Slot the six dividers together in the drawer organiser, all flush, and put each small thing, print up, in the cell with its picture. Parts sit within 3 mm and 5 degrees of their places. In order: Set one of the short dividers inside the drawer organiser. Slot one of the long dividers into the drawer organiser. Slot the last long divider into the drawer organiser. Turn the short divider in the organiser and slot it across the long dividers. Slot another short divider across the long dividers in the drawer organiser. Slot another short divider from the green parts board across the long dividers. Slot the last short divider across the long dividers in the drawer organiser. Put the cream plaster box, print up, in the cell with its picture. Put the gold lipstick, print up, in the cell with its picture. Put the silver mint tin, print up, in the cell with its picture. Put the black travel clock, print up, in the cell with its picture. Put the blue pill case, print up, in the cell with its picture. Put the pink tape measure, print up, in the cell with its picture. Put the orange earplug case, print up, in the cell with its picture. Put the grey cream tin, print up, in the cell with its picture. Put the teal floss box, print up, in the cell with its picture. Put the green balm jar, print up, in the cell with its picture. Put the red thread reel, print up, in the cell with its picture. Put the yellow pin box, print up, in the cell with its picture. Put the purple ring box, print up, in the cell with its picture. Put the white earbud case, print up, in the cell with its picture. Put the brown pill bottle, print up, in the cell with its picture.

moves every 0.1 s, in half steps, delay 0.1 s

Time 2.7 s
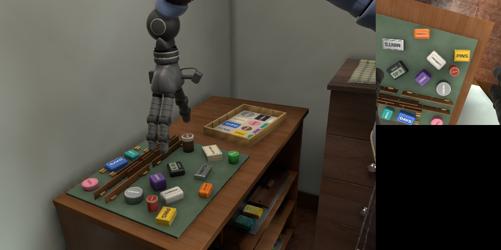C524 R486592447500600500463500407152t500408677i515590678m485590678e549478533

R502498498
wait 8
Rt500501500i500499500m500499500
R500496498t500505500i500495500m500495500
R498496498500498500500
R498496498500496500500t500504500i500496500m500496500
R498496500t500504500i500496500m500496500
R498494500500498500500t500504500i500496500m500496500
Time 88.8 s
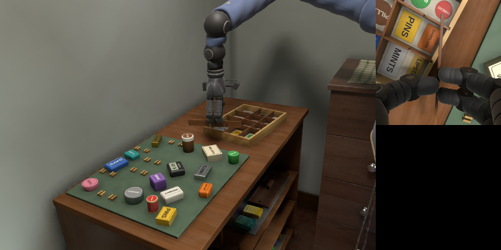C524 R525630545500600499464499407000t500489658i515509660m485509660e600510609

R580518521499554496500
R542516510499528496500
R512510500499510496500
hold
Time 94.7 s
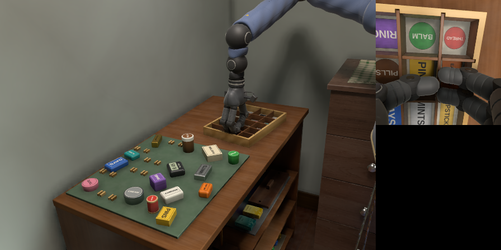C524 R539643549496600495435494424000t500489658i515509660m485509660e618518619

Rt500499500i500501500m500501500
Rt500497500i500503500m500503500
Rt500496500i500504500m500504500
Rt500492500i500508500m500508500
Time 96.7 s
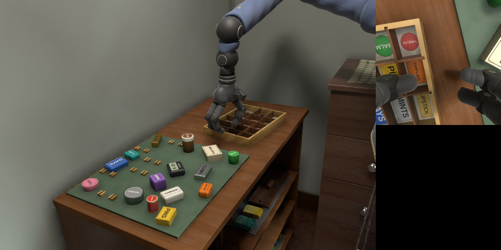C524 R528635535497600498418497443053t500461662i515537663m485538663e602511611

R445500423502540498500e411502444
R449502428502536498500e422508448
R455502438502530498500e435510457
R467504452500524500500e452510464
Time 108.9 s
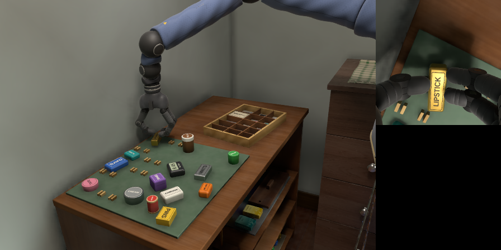C524 R463640545499600500599501484018t500478659i515519660m485519660e560512578

R587448518508456499500
R623470529510438501500e579446555
R640486535510428501500e592448562
R648496535512424502500e602456564
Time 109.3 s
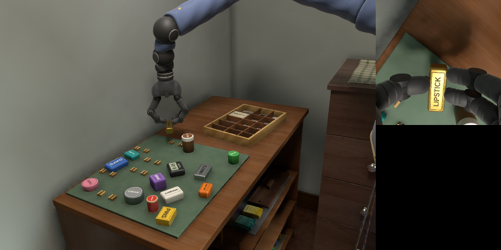C524 R479630549498600504599501512018t500478659i515519660m485519660e573501586

R648500533512424502500e611468569
R635502529510430503500e612502577
R615506524507442503500e606528578
R581512519504460501500e577538560
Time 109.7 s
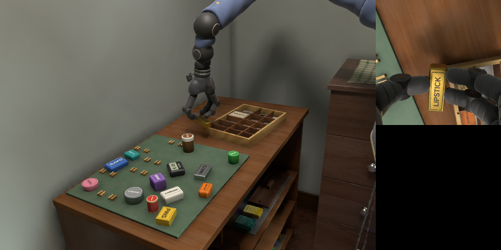C524 R509630556490599511579501562018t500478659i515519660m485519660e596494601

R537508507502480500500e535534531
R508504499e506524511
Re499514504
hold
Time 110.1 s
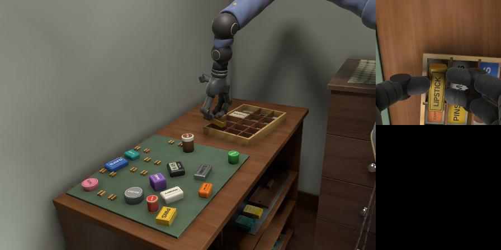C524 R520632559487599510565501576018t500478659i515519660m485519660e607500609

hold
hold
R500506498e501518508
R499514496e500538514
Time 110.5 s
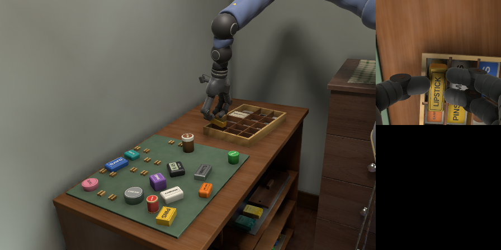C524 R520632559488599510566500575018t500478659i515519660m485519660e607500609

R502522498e500546516
R502526500500500500500e498540512
R502524498
R501520496
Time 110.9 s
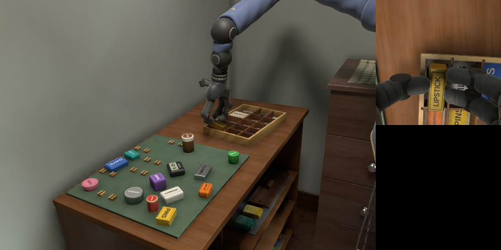C524 R520637559488599510566500576018t500478659i515519660m485519660e607507611

R502512498
R502508498
hold
hold
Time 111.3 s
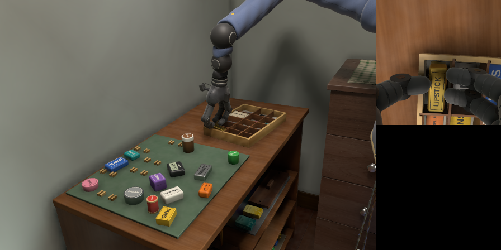C524 R520641559488599510566501576018t500478659i515519660m485519660e606510612

hold
Rt500503499i500498499m500497499
Rt500500501i500499500m500499500
Rt500498500i500502500m500502500
Rt500497500i500503500m500503500
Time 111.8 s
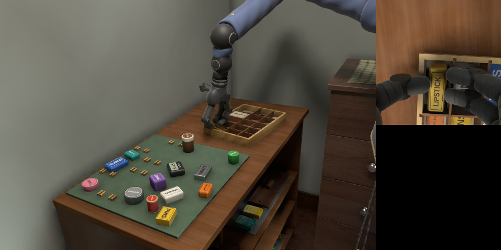C524 R520641559487599510565501576018t500478659i515519660m485519661e605510612

Rt500495499i500505500m500506500
Rt500492500i500509500m500510500
Ri500508500
hold
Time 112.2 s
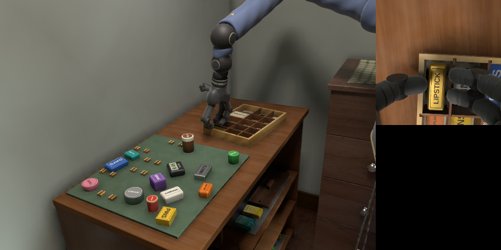C524 R520641559487599510566501576028t500473659i515524660m485524661e606510612

hold
hold
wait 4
R499492496
R499482494500502500500
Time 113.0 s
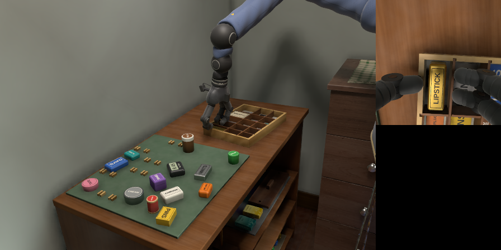C524 R520641559487599510565501576038t500469659i515529660m485530661e606510612

R496472470498514498500
R489462435497530496500
R479466396497546496500e418482449
R476482372495558497500e397488432
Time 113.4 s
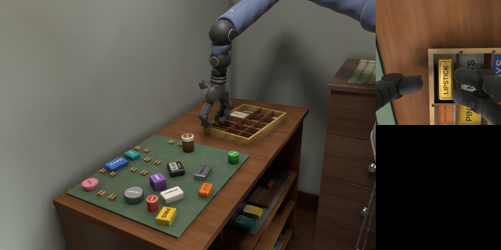C524 R519636553490599510573501568038t500469659i515529660m485530661e601507609

R474494358493566495500e390500425
R473498354491570495500e397512426
R473498350490572497500e402520425
R477498352490572499500e411526426
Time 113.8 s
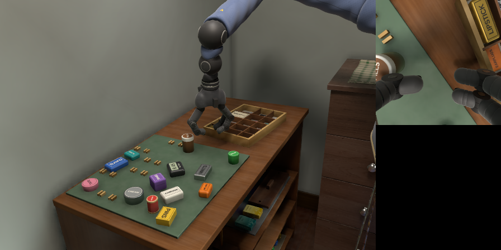C524 R513634524497600508596500528038t500469659i515529660m485530661e578505593

R475500356492570499500e421508424
R478508362492566501500e428500419
R479510384492554503500e444508435
R488510427494534503500e467520466
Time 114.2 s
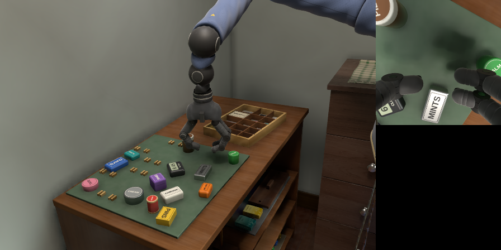C524 R508635494501600503597500477038t500469659i515529660m485530661e560507575

R495508466494518501500e487520492
R501504490
hold
R500496498500500502500
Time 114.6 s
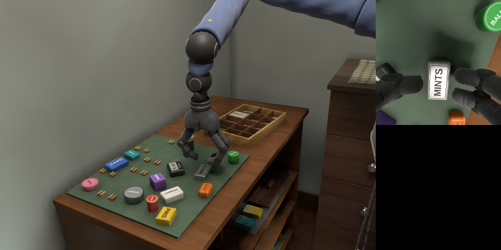C524 R506637484501600500592499461038t500469659i515529660m485530661e555509570

hold
hold
R502508498
R504518499
